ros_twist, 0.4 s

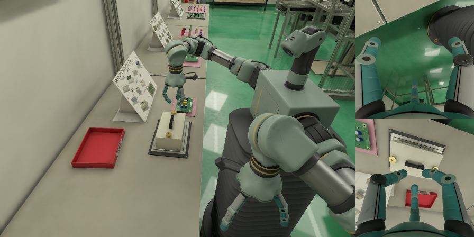R 442 -212 237, 0 0 -100, 45 89 0, 37, tips 0 -27 146, 23 13 147, -23 13 147. L 299 397 311, 0 0 -100, 0 -100 0, 142, tips 0 82 147, 71 -41 147, -71 -41 147. Base. Camera 504 694 823, -7 -79 -61, -100 7 1

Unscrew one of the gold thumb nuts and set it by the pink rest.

right_twist: {linear: {x: -0.002, y: -0.139, z: -0.108}, angular: {x: -0.01, y: -0.02, z: -0.62}}
right_gripper: {position: 0.038}
right_thumb: {thumb_x: 0.000, thumb_y: 0.000, thumb_z: 0.000}
right_index: {index_x: 0.000, index_y: 0.000, index_z: 0.000}
right_middle: {middle_x: 0.000, middle_y: 0.000, middle_z: 0.000}
left_twist: {linear: {x: 0.000, y: -0.001, z: 0.000}, angular: {x: 0.00, y: 0.00, z: 0.00}}
left_gripper: {position: 0.142}
left_thumb: {thumb_x: 0.000, thumb_y: 0.000, thumb_z: 0.000}
left_index: {index_x: 0.000, index_y: 0.000, index_z: 0.000}
left_middle: {middle_x: 0.000, middle_y: 0.000, middle_z: 0.000}
cmd_vel: {linear: {x: 0.000, y: 0.000}, angular: {z: 0.000}}
